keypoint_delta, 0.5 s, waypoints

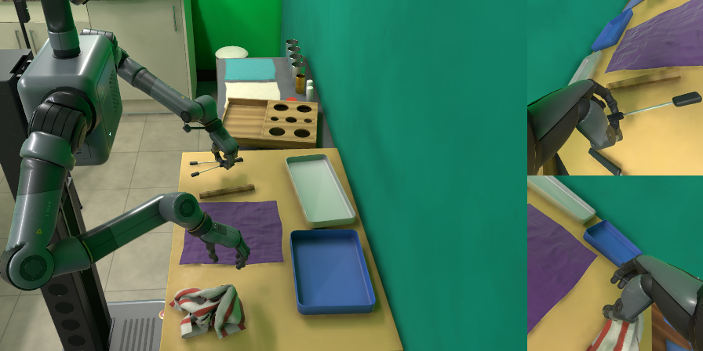R -89 969 928, 1 100 -1, 100 -1 7, 44, tips 17 16 123, 26 77 125, 6 77 125, -15 77 121. L -127 1035 1434, 1 100 1, -78 0 62, 1, tips 17 -33 107, 25 -56 109, 6 -44 64, -13 -41 57. Base. Camera 1077, 0 60 80, 100 -1 0

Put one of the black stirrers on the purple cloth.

R500500500495500499504500500t500500500i500499500m500500500r500500500 L497456426501501493499501506t501495498i499506497m500499499r500498499 B500500500
